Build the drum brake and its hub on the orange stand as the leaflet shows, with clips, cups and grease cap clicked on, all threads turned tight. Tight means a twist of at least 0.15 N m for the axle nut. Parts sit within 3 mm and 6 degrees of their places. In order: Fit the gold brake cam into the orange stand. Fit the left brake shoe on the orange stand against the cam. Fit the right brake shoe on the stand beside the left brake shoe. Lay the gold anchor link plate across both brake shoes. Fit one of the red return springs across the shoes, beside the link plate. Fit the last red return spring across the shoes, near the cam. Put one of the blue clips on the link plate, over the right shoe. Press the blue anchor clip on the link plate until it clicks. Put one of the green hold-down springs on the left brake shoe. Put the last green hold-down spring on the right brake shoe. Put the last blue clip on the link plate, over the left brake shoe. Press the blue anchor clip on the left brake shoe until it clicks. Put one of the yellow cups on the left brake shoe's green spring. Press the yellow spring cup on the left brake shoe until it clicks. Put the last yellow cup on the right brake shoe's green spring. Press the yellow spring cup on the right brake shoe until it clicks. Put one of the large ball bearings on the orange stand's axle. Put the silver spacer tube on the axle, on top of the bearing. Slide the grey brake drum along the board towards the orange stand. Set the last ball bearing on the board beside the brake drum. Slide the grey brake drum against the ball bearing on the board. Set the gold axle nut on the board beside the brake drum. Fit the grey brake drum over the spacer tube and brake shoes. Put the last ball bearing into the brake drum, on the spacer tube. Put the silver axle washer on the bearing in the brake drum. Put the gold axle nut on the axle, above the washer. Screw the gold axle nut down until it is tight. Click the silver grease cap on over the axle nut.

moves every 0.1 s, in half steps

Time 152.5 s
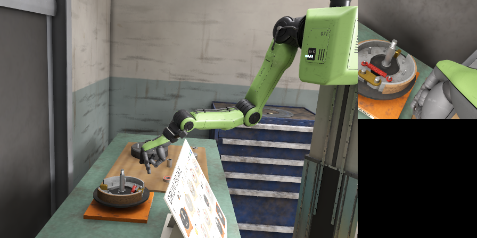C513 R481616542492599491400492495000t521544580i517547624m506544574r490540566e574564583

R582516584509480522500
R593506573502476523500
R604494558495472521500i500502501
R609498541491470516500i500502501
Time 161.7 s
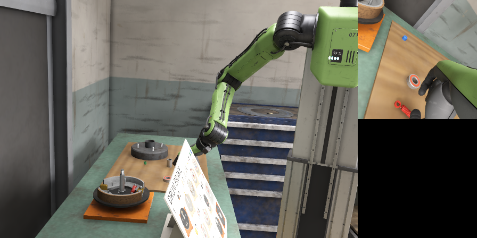C513 R515626562504599516411496546015t517526606i517568608m506544574r490540566e553534600

R502520510503518501500t500499500i500499499
Rt499497499i500495498m500500499r500500498
Rt500499500i500497500m500500501r500500499
Rt500503501i500498501m500500501
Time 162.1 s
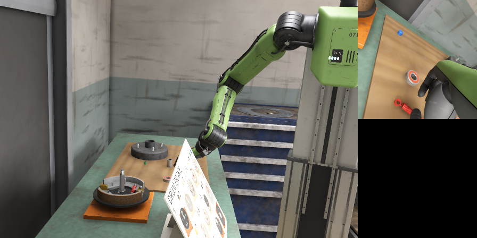C513 R515627562504599516414496550013t517526606i518564607m506544574r490540565e555537599

Rt501504501r500500501
Rt500501499i500498499
Rt500504498i501495498m500500497r500501498
R499498498t500501500i500501500m500499500r500500501
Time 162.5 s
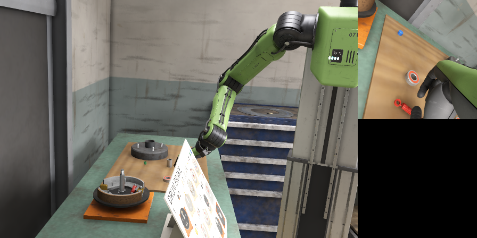C513 R515627562504599516414496550008t517530605i518562607m506544573r490541565e555537599

Ri499502501m500500501r500500501
R500500500500500500500i499502501
R500500500
hold
R500514500499502498500
